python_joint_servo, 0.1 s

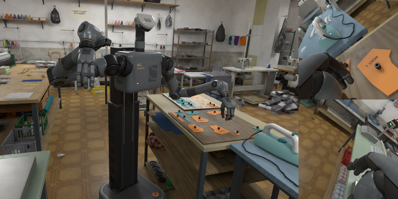R joints -37 69 73 139 77 -103 49, 331 -490 399, 0 0 -100, 82 -57 0, 96, tips 17 -13 122, 29 106 123, 6 107 125, -18 107 121. L joints -8 30 20 116 51 -81 -25, 464 430 75, 0 -1 -100, -93 37 0, 27, tips 17 -25 123, 25 -68 125, 6 -68 124, -13 -41 66. Torso joints 710. Base. Camera 1131 -904 583, -70 65 -28, 67 74 4
right.servo_j([-0.649, 1.207, 1.277, 2.421, 1.338, -1.790, 0.856])
right.gripper.move(0.096)
right.move_thumb(0.017, -0.013, 0.122)
right.move_index(0.029, 0.106, 0.123)
right.move_middle(0.006, 0.107, 0.125)
right.move_ring(-0.018, 0.107, 0.121)
left.servo_j([-0.145, 0.530, 0.353, 2.019, 0.896, -1.411, -0.437])
left.gripper.move(0.027)
left.move_thumb(0.017, -0.025, 0.123)
left.move_index(0.025, -0.068, 0.125)
left.move_middle(0.006, -0.068, 0.124)
left.move_ring(-0.013, -0.041, 0.066)
torso.move(0.710)
base.move(0.000, 0.000, 0.000)

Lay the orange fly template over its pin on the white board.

right.servo_j([-0.649, 1.207, 1.276, 2.421, 1.338, -1.790, 0.856])
left.servo_j([0.008, 0.557, 0.248, 1.890, 0.859, -1.388, -0.407])
left.move_thumb(0.017, -0.024, 0.123)
left.move_middle(0.006, -0.069, 0.124)
